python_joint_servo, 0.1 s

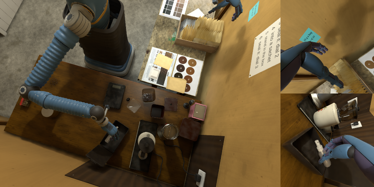R joints 126 118 -111 119 46 -67 16, 428 -845 825, -6 -42 -91, 96 -28 7, 27, tips 15 22 144, 23 64 142, 6 64 143, -11 59 138. L joints 100 13 -53 77 49 -104 47, 873 -13 1159, 0 0 -100, -100 0 0, 116, tips 15 27 139, 23 -111 142, 6 -111 142, -11 -112 137. Torso joints 229. Camera 600 -772 1982, -5 22 -97, 96 28 1
right.servo_j([2.207, 2.053, -1.938, 2.073, 0.797, -1.166, 0.274])
right.gripper.move(0.027)
right.move_thumb(0.015, 0.022, 0.144)
right.move_index(0.023, 0.064, 0.142)
right.move_middle(0.006, 0.064, 0.143)
right.move_ring(-0.011, 0.059, 0.138)
left.servo_j([1.751, 0.224, -0.931, 1.344, 0.852, -1.815, 0.827])
left.gripper.move(0.116)
left.move_thumb(0.015, 0.027, 0.139)
left.move_index(0.023, -0.111, 0.142)
left.move_middle(0.006, -0.111, 0.142)
left.move_ring(-0.011, -0.112, 0.137)
torso.move(0.229)

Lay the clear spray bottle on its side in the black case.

right.servo_j([2.213, 2.052, -1.940, 2.073, 0.798, -1.171, 0.271])
right.gripper.move(0.012)
right.move_thumb(0.015, 0.039, 0.144)
right.move_index(0.022, 0.053, 0.138)
right.move_middle(0.006, 0.057, 0.140)
right.move_ring(-0.010, 0.057, 0.137)
left.servo_j([1.752, 0.223, -0.931, 1.343, 0.852, -1.816, 0.826])
